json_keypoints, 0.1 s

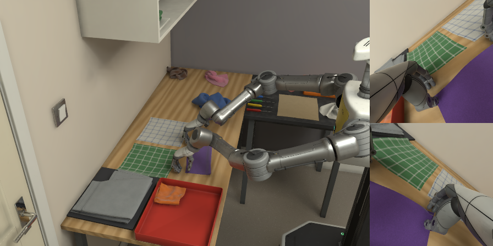R 817 -128 22, -10 0 -99, 99 1 -10, 27, tips 15 29 134, 25 72 135, 6 73 135, -11 73 132. L 807 101 22, -11 0 -99, -99 -1 11, 28, tips 15 -29 134, 25 -72 135, 7 -73 135, -11 -73 131. Base. Camera 438 1518 1195, 21 -82 -53, -97 -25 0
{"right": {"points": [829.4, -128.2, 141.6, 793.4, -128.4, 24.8, 840.6, -128.0, 19.8], "thumb": [15.0, 28.7, 134.0], "index": [24.8, 72.2, 135.2], "middle": [6.2, 72.5, 135.4], "ring": [-11.4, 72.7, 131.6]}, "left": {"points": [819.2, 100.5, 141.0, 782.9, 100.9, 24.1, 830.2, 101.3, 19.1], "thumb": [15.0, -28.8, 134.1], "index": [24.8, -72.4, 135.5], "middle": [6.5, -72.6, 135.3], "ring": [-11.4, -72.6, 131.1]}, "base": [0.0, 0.0, 0.000]}

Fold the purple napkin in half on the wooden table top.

{"right": {"points": [834.2, -128.4, 141.6, 799.0, -128.4, 24.4, 846.3, -127.9, 19.8], "thumb": [14.7, 28.3, 134.2], "index": [24.8, 72.6, 135.0], "middle": [6.3, 72.8, 135.4], "ring": [-11.3, 72.8, 132.1]}, "left": {"points": [824.2, 100.7, 141.5, 788.5, 100.7, 24.5, 835.8, 101.1, 19.7], "thumb": [14.5, -29.0, 134.0], "index": [25.3, -72.5, 135.8], "middle": [6.3, -73.5, 135.5], "ring": [-11.3, -72.7, 131.0]}}
